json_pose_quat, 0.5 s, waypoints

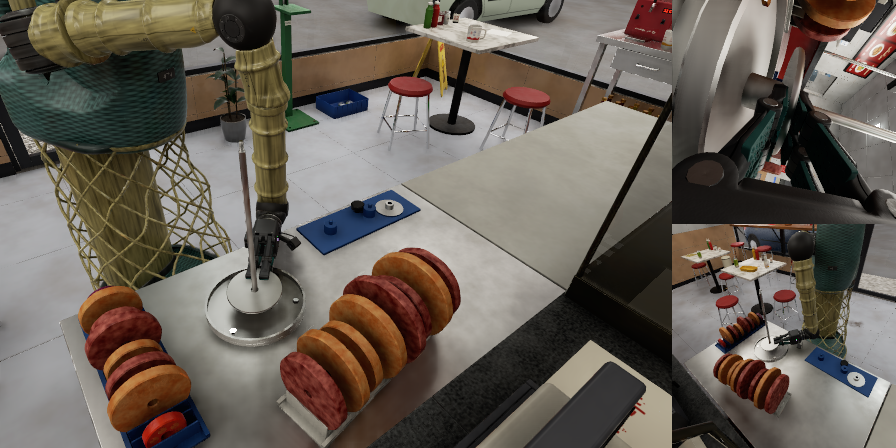R 661 -293 55, 40 -91 -10, 5 -9 99, 6. Camera 1090 -872 744, -31 73 -60, 90 42 5
{"arm": {"position": [0.661, -0.293, 0.055], "rotation": [0.657, 0.726, 0.154, 0.135], "gripper": 0.006}}

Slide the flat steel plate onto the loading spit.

{"arm": {"position": [0.661, -0.293, 0.056], "rotation": [0.654, 0.729, 0.156, 0.133], "gripper": 0.024}}
